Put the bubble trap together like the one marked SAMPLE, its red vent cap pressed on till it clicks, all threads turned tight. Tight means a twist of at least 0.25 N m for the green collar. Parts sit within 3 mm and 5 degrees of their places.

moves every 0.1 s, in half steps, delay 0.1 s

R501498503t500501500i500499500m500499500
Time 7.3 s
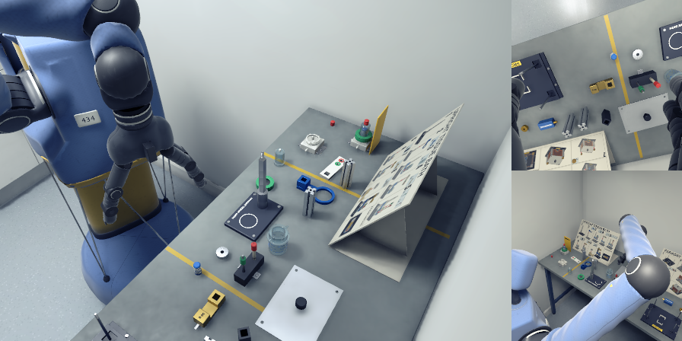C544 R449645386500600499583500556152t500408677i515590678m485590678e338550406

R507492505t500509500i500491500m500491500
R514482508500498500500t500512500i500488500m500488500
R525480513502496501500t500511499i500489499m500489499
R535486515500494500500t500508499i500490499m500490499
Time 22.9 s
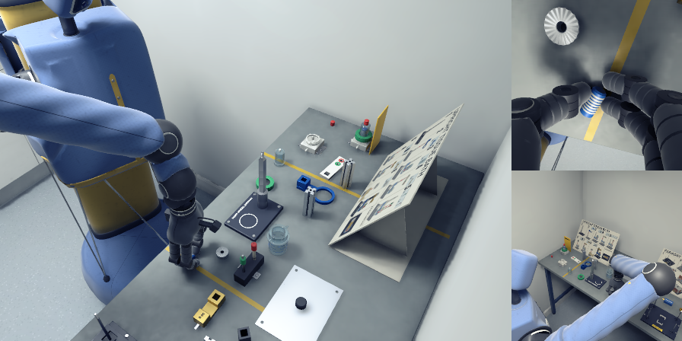C544 R457718401500600501465500406011t500482677i515515678m485516679e362576386

Ri500495500
Ri500495500
Ri500495500
Rt500503499i500500499m500498500
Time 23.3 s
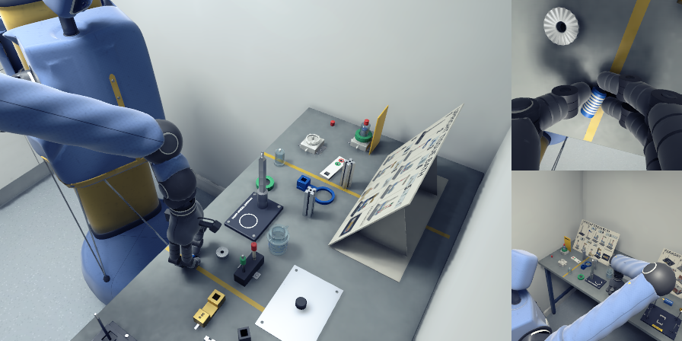C544 R457718401500600501465500406008t500482677i515508678m485516678e362576386

Rt500504498i500501499m500497499
Ri500501499
Rt500504499
hold
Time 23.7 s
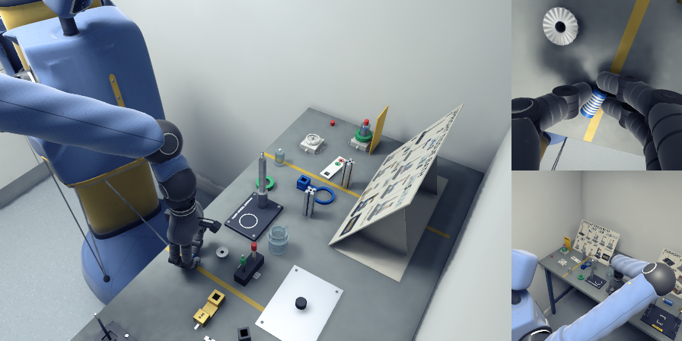C544 R457718401500600500465500406007t500483676i515509677m485516678e363576386

hold
R502484501
R500468500498500499500
R499454502491500491500
R497450503483502484500
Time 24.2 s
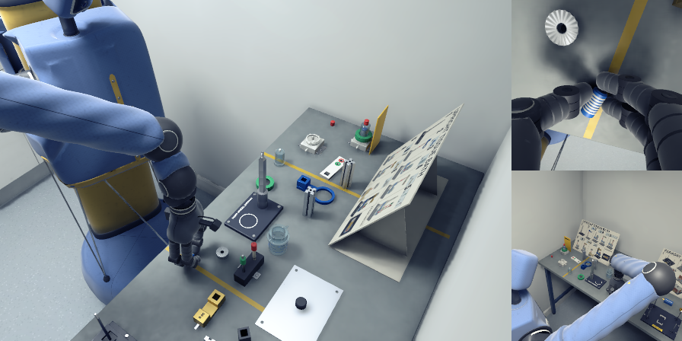C544 R457715401501600499465500406006t500484676i515509677m485517678e359573387

R495452498477502479500
R492462488474502475500
R492474479475502473500e451478507
R491484472473502473500t500502500m500495499
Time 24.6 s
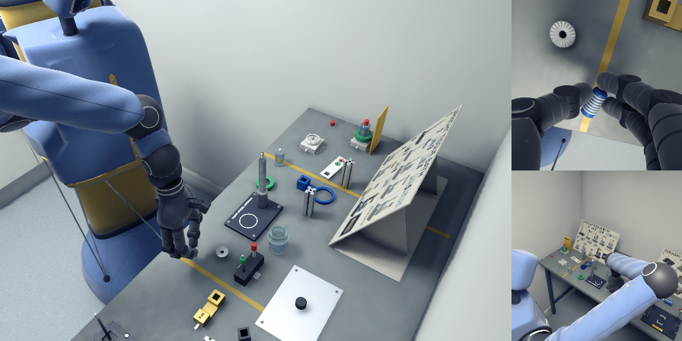C544 R457707399514598485464491407006t500484676i515509677m485517678e352568390

R490490469473502473500
R490496469473502473500
R490500469473502473500e473524473
R490500469473502473500e477540459
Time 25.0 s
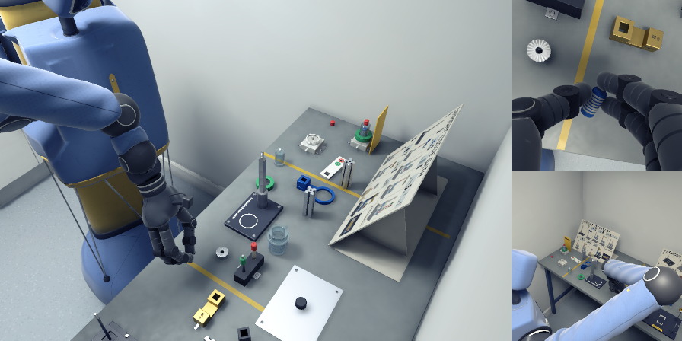C544 R455704392532589467460482410007t500483677i515509677m485516678e344565390

R490502467473504473500e486542459
R489500466471504472500e493548457
R490502469470502474500e497558453
R490502467472502474500e504558456
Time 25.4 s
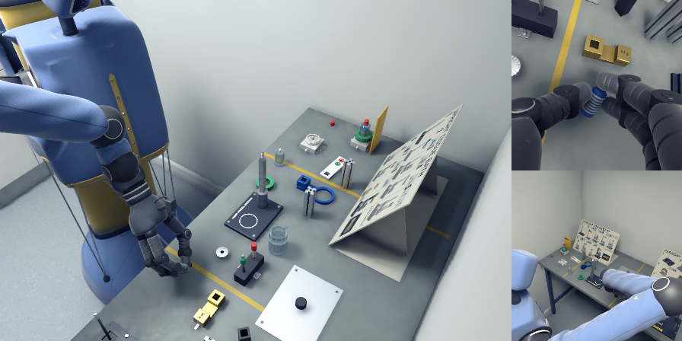C544 R453704384548573451453473416007t500483677i515509677m485516678e340573382

R490506467473504473500e511562455
R490510467471504472500e522574451
R491520472470504474500e552568462
R493526477472502474500e589550487
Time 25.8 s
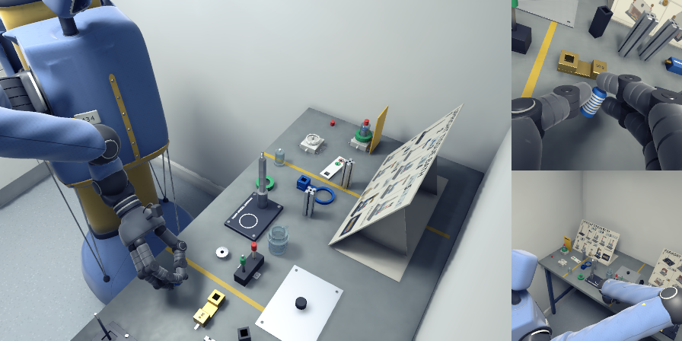C544 R451705377559552438446467422007t500483677i515509677m485516678e342586373

R497530492479502482500
R500532500489500491500
R501520503
hold
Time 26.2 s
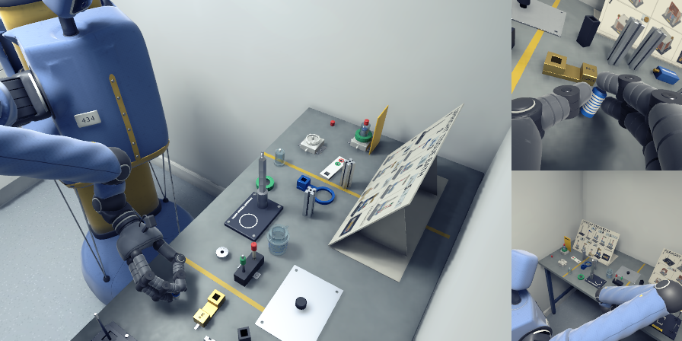C544 R451710374564535432442465427007t500483677i515509677m485516678e358593372

hold
hold
hold
R500498504500502500500
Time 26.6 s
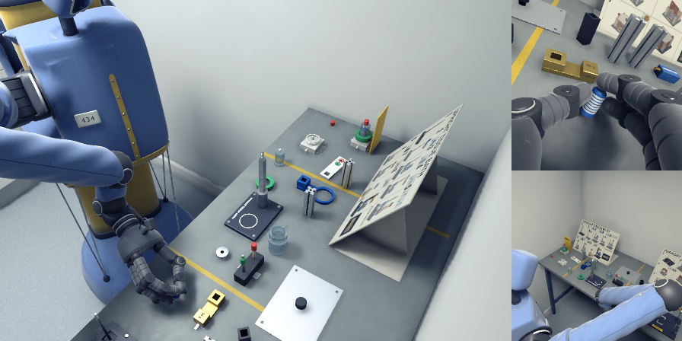C544 R450711373564534432442464427007t500483677i515509677m485516678e361594372

R500502504
R500508504
R498512504
R500512504
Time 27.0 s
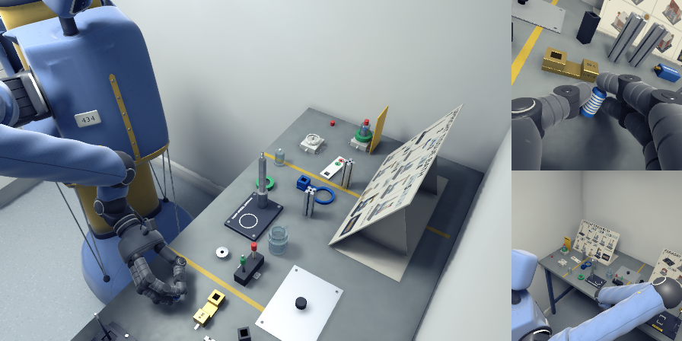C544 R450713373564535431441465427007t500483677i515509677m485516678e364594373

R502510505
hold
hold
hold
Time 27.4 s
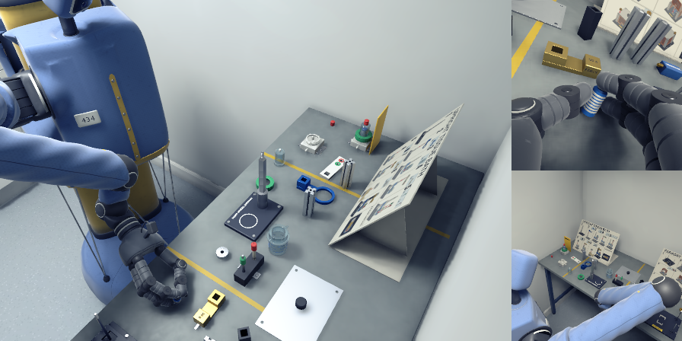C544 R451715373564534431441464427006t500483677i515509677m485516678e366595373

Rt500501499m500498499
Rt500501500m500499500
Rt500498500i500502500m500502500
Rt500497500i500503500m500503500
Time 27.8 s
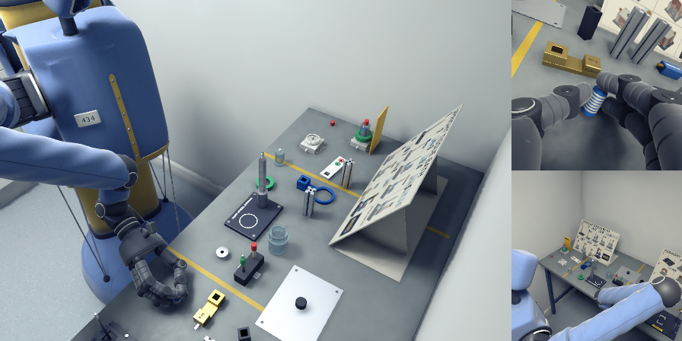C544 R451715373564535431441464427007t500483677i515509677m485517679e366595373

Rt500495500i500505500m500504500
Rt500492500i500511501m500507500
Ri500512501m500505500
hold
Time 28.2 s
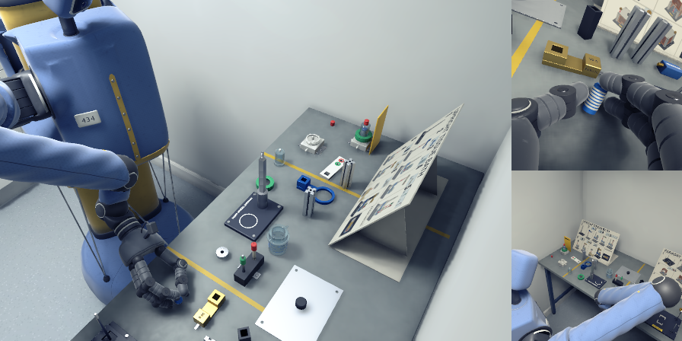C544 R451715373564535431441465427020t500477677i515516677m485522679e366596373

hold
Ri500503500
hold
hold
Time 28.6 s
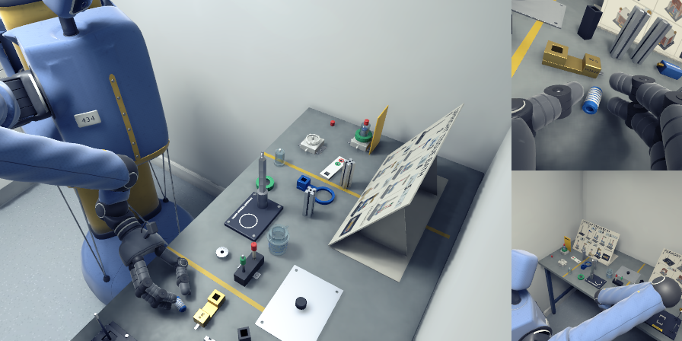C544 R451715373564535431441465427027t500474677i515524678m485524679e366595373

hold
hold
R499498508
hold
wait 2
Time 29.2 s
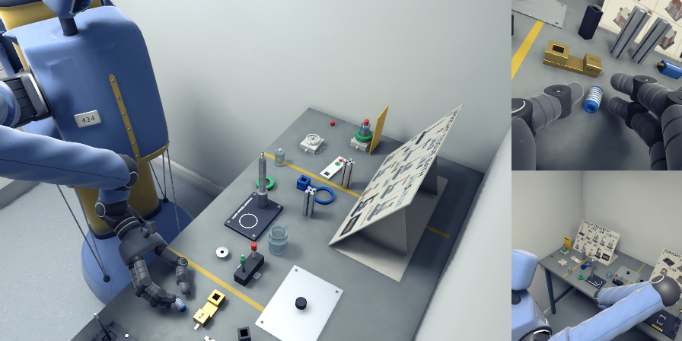C544 R450715373564535431441465427028t500474677i515524678m485524679e367595373

R499492502505502504500e438512472
R501484503510502511500e385520453
R501478503517500516500e353530446
R503478503524500519500
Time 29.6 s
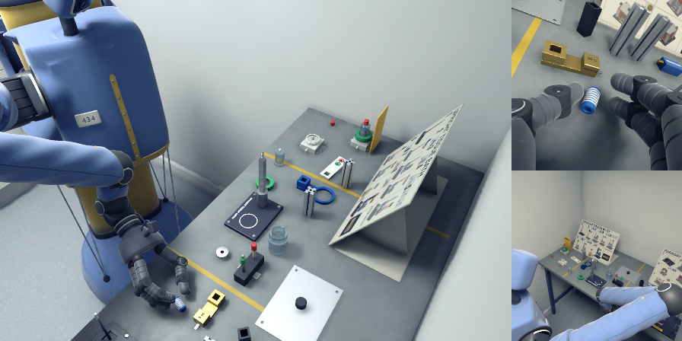C544 R450713373560543433442465426028t500474677i515524678m485524679e351597368

R505480502527500523500
R507480503529498524500
R506480501529498524500t500501499
R506480496529500524500
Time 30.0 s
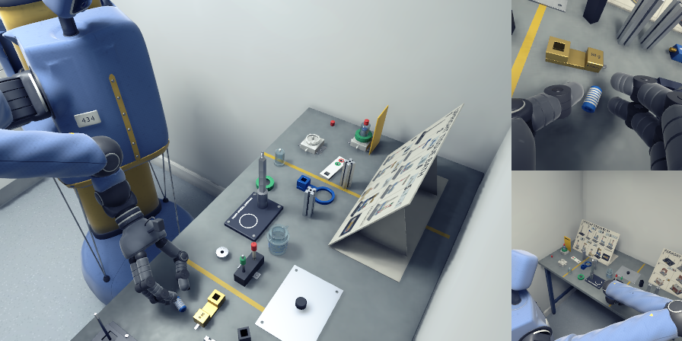C544 R451710373553562442447470421028t500474677i515524678m485524679e338595366

R507482494529500524500
R509484495527502523500e480486506
R508484492527502523500
R510486491526500525500
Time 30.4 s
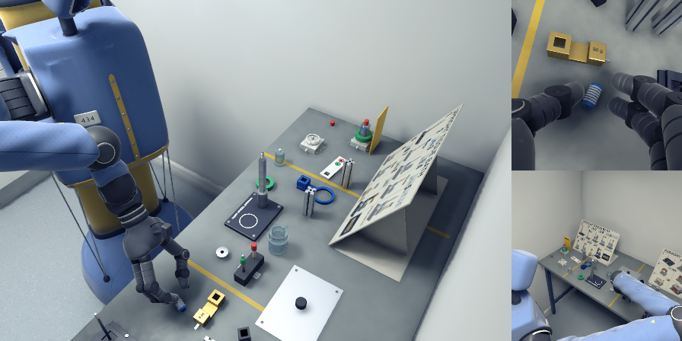C544 R452708372540580455450478416027t500475676i515524678m485524679e330593367

R511488490528500526500
R511492490528502526500
R511494490527502523500
R513494490527502523500
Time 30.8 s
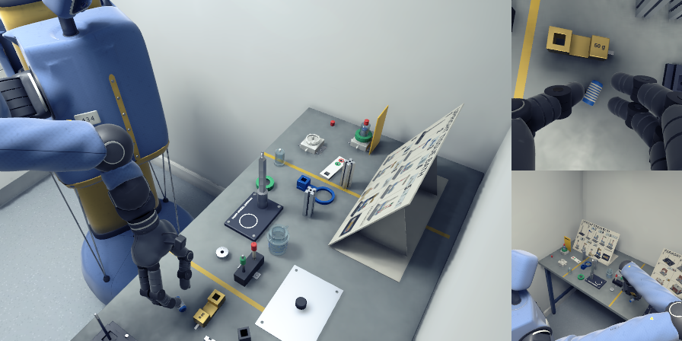C544 R454706369523594475453488413027t500475676i515524678m485524679e334592368

R513494490526502525500
R514496489526502525500e558500508
R512498488526500525500e563488517
R511496490523500521500e563492517
